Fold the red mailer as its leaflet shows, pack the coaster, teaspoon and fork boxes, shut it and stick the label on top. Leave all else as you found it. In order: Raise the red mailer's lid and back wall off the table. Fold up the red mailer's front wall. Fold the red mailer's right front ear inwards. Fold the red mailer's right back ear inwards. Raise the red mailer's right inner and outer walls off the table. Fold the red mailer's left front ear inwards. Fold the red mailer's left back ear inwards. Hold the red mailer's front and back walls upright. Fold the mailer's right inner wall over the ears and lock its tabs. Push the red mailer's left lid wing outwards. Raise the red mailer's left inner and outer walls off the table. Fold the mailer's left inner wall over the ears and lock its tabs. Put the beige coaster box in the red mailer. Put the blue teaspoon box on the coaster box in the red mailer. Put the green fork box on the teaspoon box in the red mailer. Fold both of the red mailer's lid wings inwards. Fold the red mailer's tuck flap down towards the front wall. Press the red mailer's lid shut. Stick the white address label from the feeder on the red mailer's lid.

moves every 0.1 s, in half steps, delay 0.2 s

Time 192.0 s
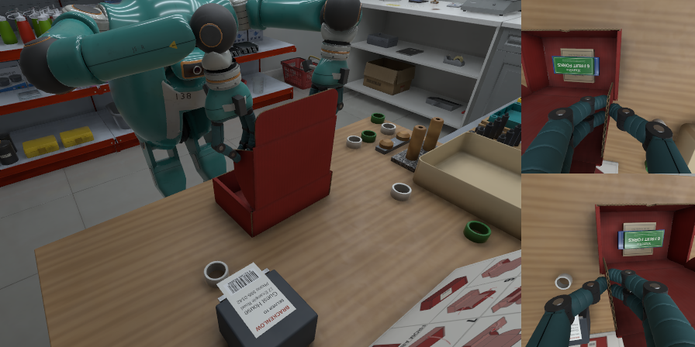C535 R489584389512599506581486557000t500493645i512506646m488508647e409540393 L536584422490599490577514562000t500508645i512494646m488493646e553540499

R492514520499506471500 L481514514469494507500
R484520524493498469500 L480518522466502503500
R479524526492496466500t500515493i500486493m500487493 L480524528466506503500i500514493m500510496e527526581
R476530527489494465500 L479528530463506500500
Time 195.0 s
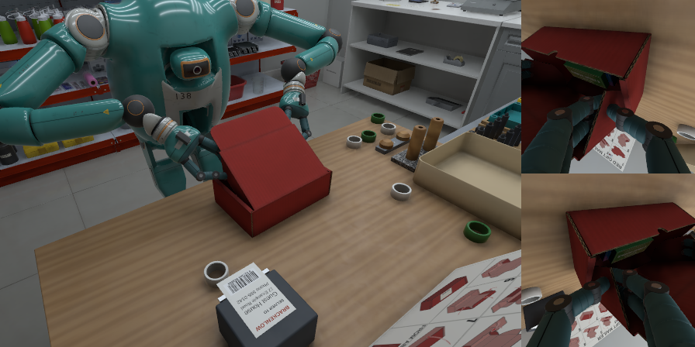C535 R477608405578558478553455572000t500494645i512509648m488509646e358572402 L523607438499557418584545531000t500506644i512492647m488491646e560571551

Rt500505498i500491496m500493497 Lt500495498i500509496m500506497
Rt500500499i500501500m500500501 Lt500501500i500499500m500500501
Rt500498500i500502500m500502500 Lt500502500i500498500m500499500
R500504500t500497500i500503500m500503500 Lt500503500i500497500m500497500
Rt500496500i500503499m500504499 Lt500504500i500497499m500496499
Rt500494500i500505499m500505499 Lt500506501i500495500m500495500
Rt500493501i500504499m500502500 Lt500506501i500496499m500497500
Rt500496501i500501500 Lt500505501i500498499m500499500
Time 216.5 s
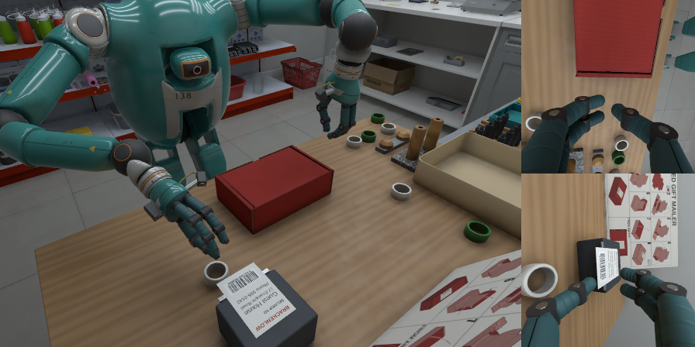C535 R479607346569541441525409466030t500476645i512523647m488523647e366577401 L543592431490599514442483579008t500513645i512488646m488488646e551535498

R529518477t500503500i500497500m500497500
R534504471t500498501i500501501m500501501
R534500471t500502500i500498500m500498500
R524500479t500502501i500498500
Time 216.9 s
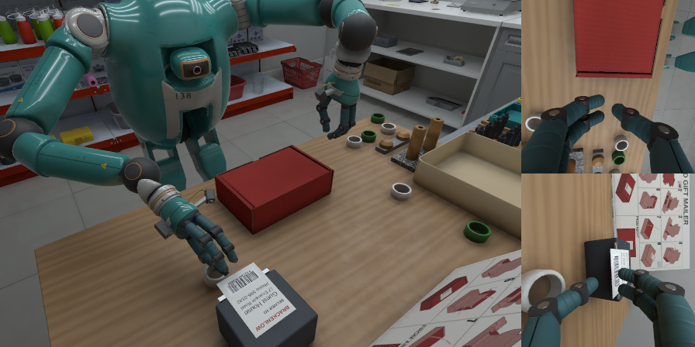C535 R483614343569541441525409466024t500479645i512521646m488520646e372581402 L543592431490599514442483579009t500513645i512487646m488488646e551535498

R510498491t500502499
Rt500505499i500495499m500495499
Rt500501500i500499500m500499500
Rt500503499i500497499m500497499
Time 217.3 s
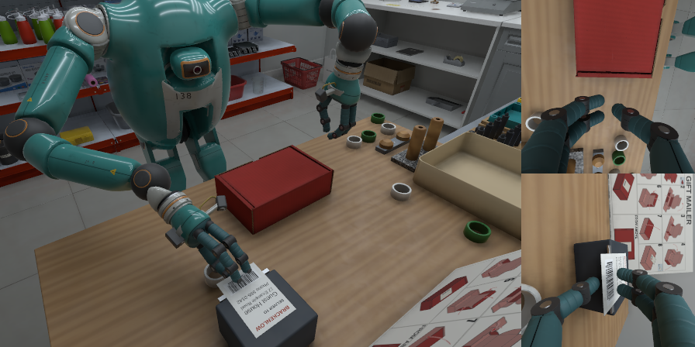C535 R488614339569541441525409466021t500480645i512519646m488519646e378581400 L543592431490599514442483579009t500513645i512487646m488488646e551535498

Rt500503501i500496501m500496501
hold
Ri500496500
Rt500504501i500494500m500495500
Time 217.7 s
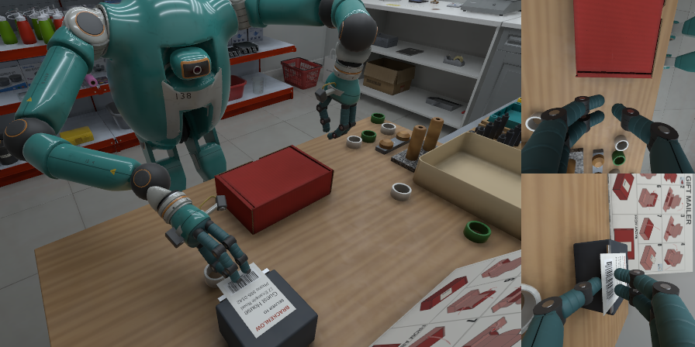C535 R488614339569541441525409466013t500484645i512515647m488515646e378581400 L543592431490599514442483579009t500513645i512487646m488488646e551535498

Rt500505500i500494500m500494500
Rt500505500i500495500m500494500
Rt500506500i500494500m500494500
Rt500505500m500499500
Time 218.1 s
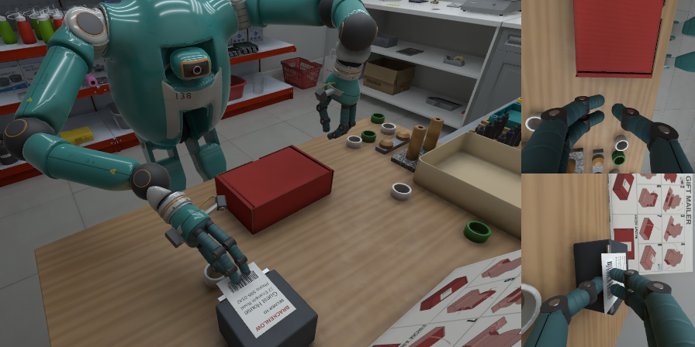C535 R488614339569541441525409466003t500489646i512509647m488509647e378581400 L543592431490599514442483579009t500513645i512487646m488488646e551535498

Rt500503499i500498499m500496498
Rt500505496i500496497m500494496
Rt500508495i500494496m500491496
Rm500492497
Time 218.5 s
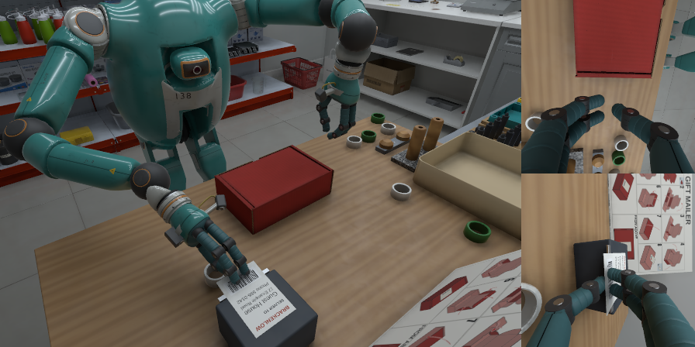C535 R488614339569541441525409466000t500491646i512507647m488508647e378581400 L543592431490599514442483579009t500513645i512487646m488488646e551535498

R497494503
R487464510
R479430519
R483410521i500494498e468446483
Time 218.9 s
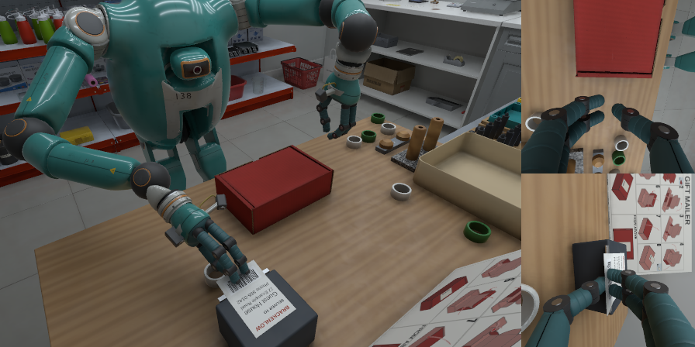C535 R488613339569541441525409466000t500492645i512506646m488507647e378580400 L544593431490599514442483579009t500513645i512487646m488488646e551535498

R493418523
R505442545501500503500
R515466569503500503500
R520480582504500502500
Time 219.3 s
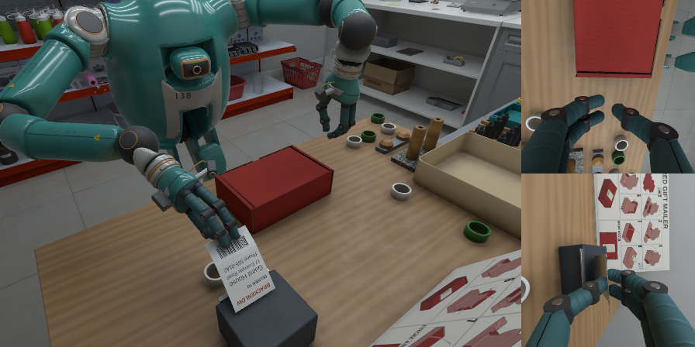C535 R485596344569541441525409466000t500493644i512506646m488506647e372571397 L543592431490599514442483579009t500513645i512487646m488488646e551535498

R522490587504500502500
R524494588503500503500e526514500
R524494588503500503500e532512500
R523494585504500502500e536516502
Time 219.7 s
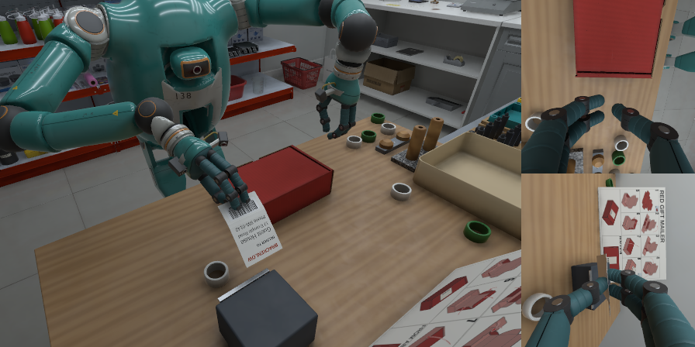C535 R489592363568544442527411464000t500493644i512506646m488506647e374573397 L543592431490599514442483579009t500513645i512487646m488488646e551535497

R522494587504500502500
R522496587503500503500
R524492588503500503500
R524492588504500502500
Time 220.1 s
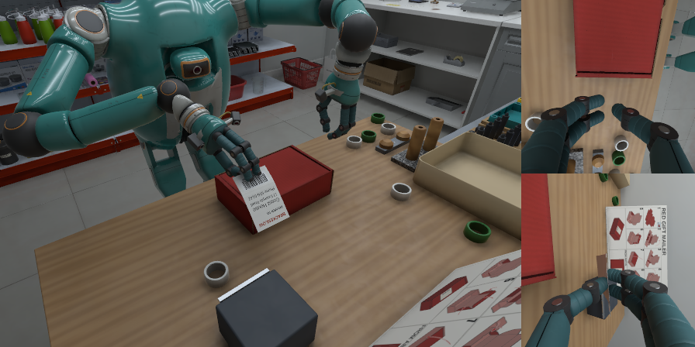C535 R494590382568547443528412461000t500493644i512506646m488506647e382576398 L543593431490599514442483579009t500513645i512487646m488488646e551535497

R522494587504500502500e563514511
R523496585503500503500e568510513
R523496585503500503500e573512517
R522500587504500502500e573516524
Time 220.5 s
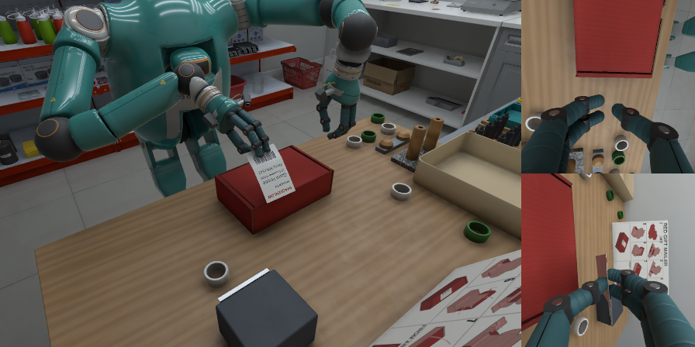C535 R499589401567549444530414459000t500493644i512506646m488506647e394581400 L543592431490599514442483579009t500513645i512487646m488488646e551535497

R520508578504500502500
R514522549
R505534519
R500524504502500501500
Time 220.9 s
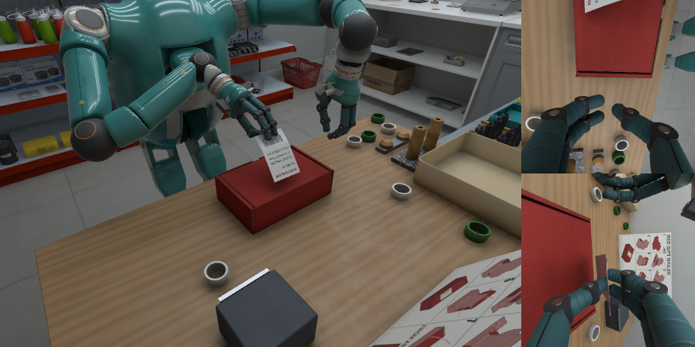C535 R504589418566551445531415458000t500493644i512506646m488506647e409584405 L543592431490599514442483579009t500513645i512487646m488488646e551535497

R500508500
hold
hold
R499514502
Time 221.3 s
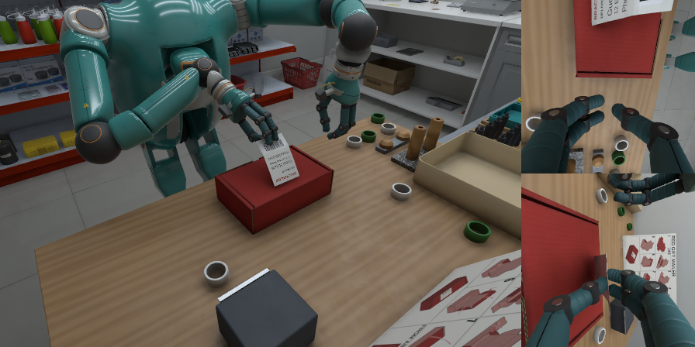C535 R504594419566552446531415457000t500493644i512506646m488506647e410587407 L543592431490599514442483579009t500513645i512487646m488488646e551535497

R498528504
R497534507500502500500
R493530512e492512508
R490530513
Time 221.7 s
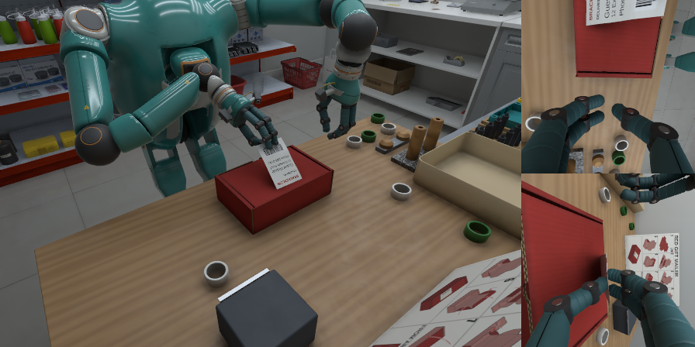C535 R503598420566552445531415457000t500493644i512506646m488506647e409588408 L543592431490599514442483579009t500513645i512487646m488488646e551535497

R491530511
R494528510
R494520508
R496510505
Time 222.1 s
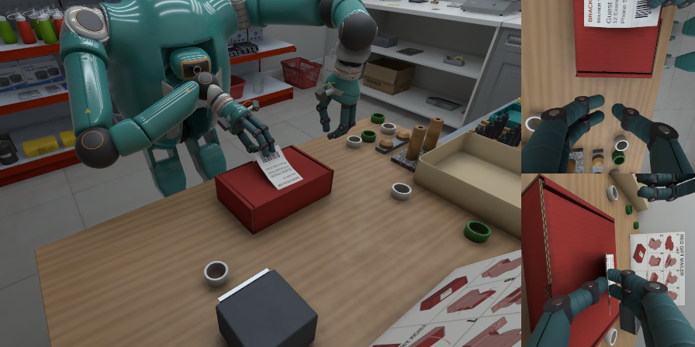C535 R502604423565552445531415457000t500493644i512506646m488506647e407592410 L543593431490599514442483579009t500513645i512487646m488488646e551535498

R499504502
hold
hold
R498502499 L475508481
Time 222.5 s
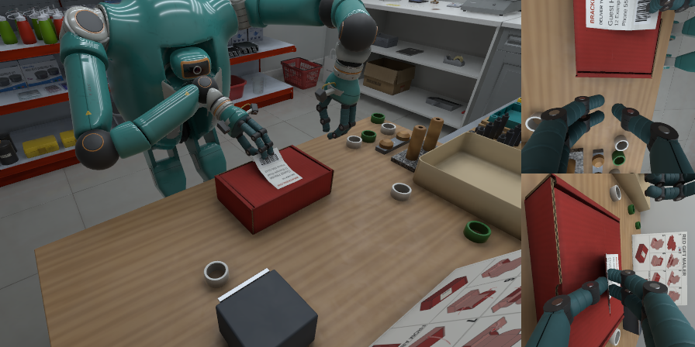C535 R501606423565552445531415457000t500493644i512506646m488506647e406593411 L543592431490599514442483579009t500513645i512487646m488488646e551535497

R497502497 L450516464
R498502495500498500500 L440518458
R497502497t500506498 L441516458
L444518457e460506455
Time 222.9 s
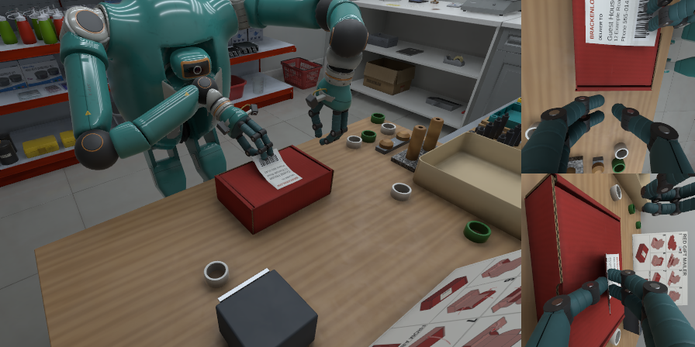C535 R501607423565552445531415457000t500493644i512506646m488506647e405593410 L537595426490598514442483579009t500513645i512487646m488488646e549537493

L442520457e458506455
L441518458500502500500e456508456
L443522461
L452530465
